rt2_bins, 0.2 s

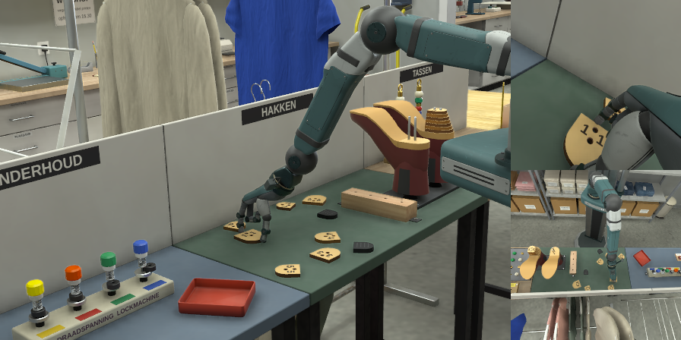R 574 411 815, -7 21 -97, 94 34 1, 42, tips 15 7 124, 15 86 125, 6 43 69. Base. Camera -924 1005 1440, 89 -36 -28, -39 -92 -4

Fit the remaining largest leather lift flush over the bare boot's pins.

0 128 128 128 102 119 166 182 128 128 128 128 128 128 128 128 128 128 128 128
